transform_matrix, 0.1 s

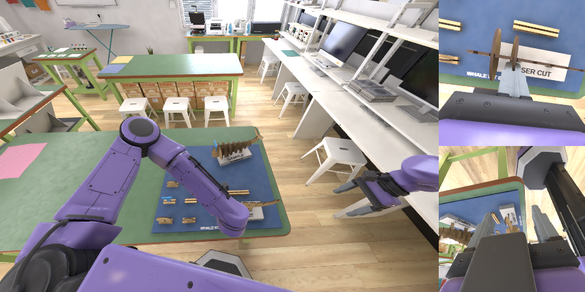R 404 -381 243, -10 41 -91, -97 -24 0, 70. L 333 22 137, 40 10 -91, 23 -97 0, 3. Base. Camera 126 16 762, 65 13 -75, 20 -98 0
right matrix: 0.217 -0.971 -0.102 0.404 -0.881 -0.240 0.407 -0.381 -0.420 0.001 -0.908 0.243; gripper: 0.070
left matrix: 0.888 0.233 0.396 0.333 0.212 -0.973 0.096 0.022 0.407 -0.001 -0.913 0.137; gripper: 0.003
base: 0.000 0.000 0.000

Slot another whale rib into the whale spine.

right matrix: 0.217 -0.971 -0.102 0.404 -0.881 -0.240 0.407 -0.381 -0.420 0.002 -0.908 0.243
left matrix: 0.888 0.233 0.396 0.333 0.212 -0.973 0.096 0.022 0.407 -0.001 -0.913 0.135; gripper: 0.016
